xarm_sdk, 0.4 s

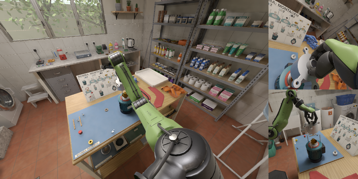R 587 -423 364, -4 -9 -100, 75 -67 3, 22, tips 14 30 124, 24 67 125, 7 67 125, -10 43 56. Base. Head -47 38. Camera 110 -64 733, 54 -57 -62, -73 -69 0
arm.set_servo_cartesian([587.1, -423.0, 364.3, 178.4, 5.2, 48.1])
arm.set_gripper_position(194)
arm.move_thumb(14.4, 30.0, 123.9)
arm.move_index(23.7, 67.0, 124.9)
arm.move_middle(6.5, 66.8, 125.0)
arm.move_ring(-10.0, 43.1, 55.7)
base.move(0.0, 0.0, 0.0)
head.move(-46.6, 38.3)

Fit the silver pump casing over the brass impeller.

arm.set_servo_cartesian([573.2, -438.3, 360.2, 178.0, 6.7, 46.1])
arm.set_gripper_position(60)
arm.move_thumb(17.3, 51.6, 116.2)
arm.move_index(21.8, 56.3, 121.9)
arm.move_middle(6.3, 56.8, 121.1)
arm.move_ring(-10.0, 43.2, 55.8)
head.move(-46.4, 38.3)
